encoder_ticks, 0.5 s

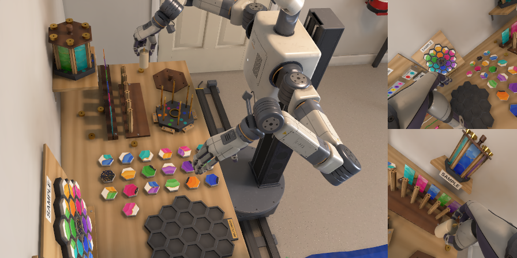R joints 84 46 -67 116 60 -94 64, 546 -162 192, 0 0 -100, 100 -1 0, 19, tips 15 22 124, 15 70 125, 7 43 64, -10 41 57, -22 41 52. L joints 89 92 -52 105 92 -90 13, 430 499 308, 0 0 -100, -100 0 0, 96, tips 15 12 123, 21 -106 124, 4 -106 125, -13 -107 122, -28 -104 102. Torso joints 621. Base. Camera 732 1134 1197, -22 -64 -74, -97 21 11
3008,2568,1281,3368,2731,984,2777,19,15,22,124,15,70,125,7,43,64,-10,41,57,-22,41,52,3055,3100,1460,3240,3089,1029,2194,96,15,12,123,21,-106,124,4,-106,125,-13,-107,122,-28,-104,102,621,0,0,2048

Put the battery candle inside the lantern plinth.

3157,2385,1214,3392,2817,877,2994,5,16,37,121,17,56,122,7,44,64,-11,43,56,-21,41,52,3049,3109,1456,3247,3091,1042,2193,96,15,12,123,21,-106,124,4,-106,125,-13,-107,122,-28,-104,102,627,0,0,2048
